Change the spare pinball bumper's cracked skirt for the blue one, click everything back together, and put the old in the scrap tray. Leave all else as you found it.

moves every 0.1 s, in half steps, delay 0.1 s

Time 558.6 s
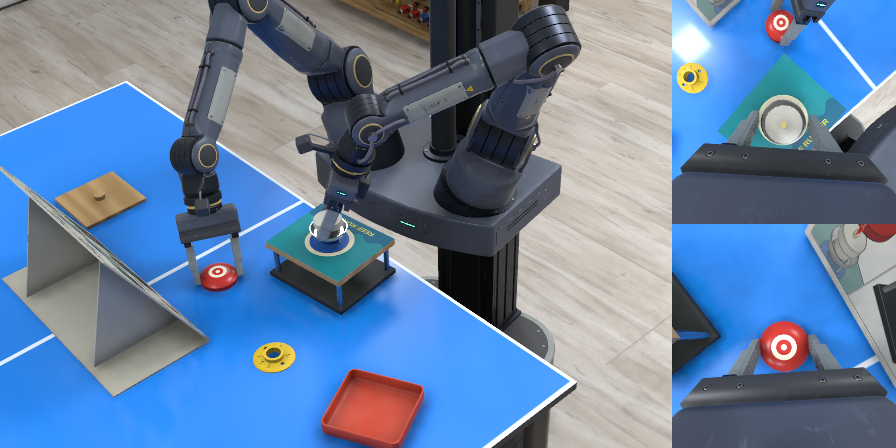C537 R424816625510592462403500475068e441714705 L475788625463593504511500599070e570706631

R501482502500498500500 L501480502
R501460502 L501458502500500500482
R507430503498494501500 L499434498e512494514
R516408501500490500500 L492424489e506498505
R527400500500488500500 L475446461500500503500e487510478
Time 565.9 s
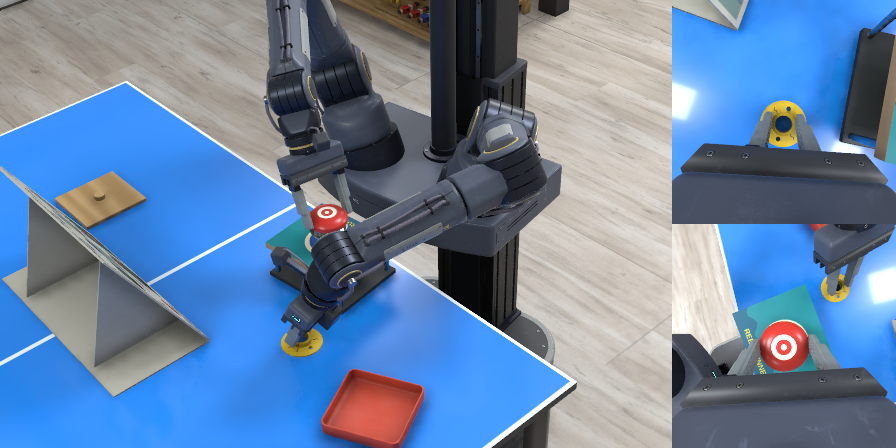C537 R478785624521592466414500449068e463699716 L462814582464590526558500581033e554745598

hold
hold
hold
R500502503
hold
hold
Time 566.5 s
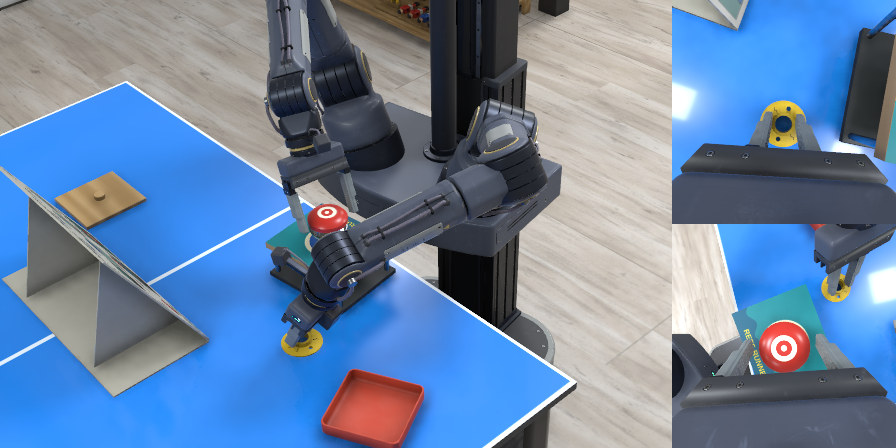C537 R478786624521592466414501449090e463699715 L462814582464590526558500581033e554745598

hold
R500482503 L500484503500498500500
R501462504 L502466499500492500500
R498444511 L506446491500482500500
R493438522 L515442477500472500500e522468514
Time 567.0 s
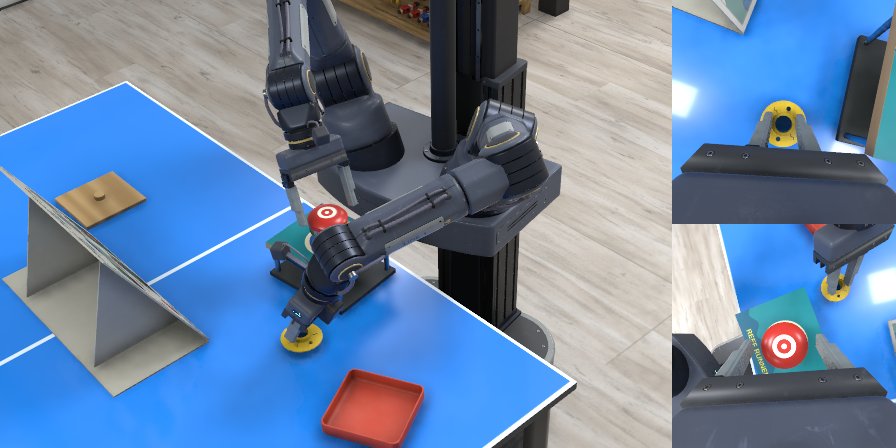C537 R477779625521592466414500449090e463698719 L463808581463590523552500585033e555741599

R479448549 L529454458500466500500e530474511
R469466578 L540472442500464500500e533482509
R464476591 L548486432500466500500e532490507
R461480591 L556494424498464501500e532496504
R468486579 L560500419498464501500e530500501
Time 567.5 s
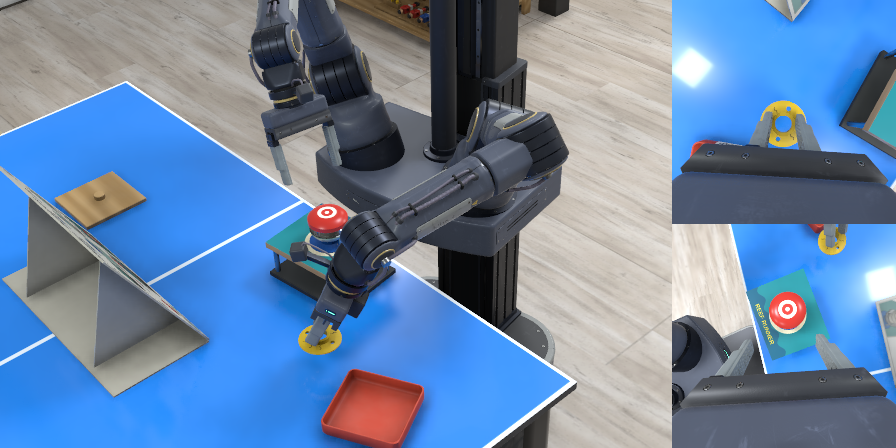C537 R469769644521592466414500449090e461696740 L474801564457590510522500598033e564736602

R475494559 L560500419499464498500e522502499
R485500538 L558500420499464498500
R493506522 L558502422500466500500
R498506511 L550502433500472500500
R498506504 L537506452500478500500
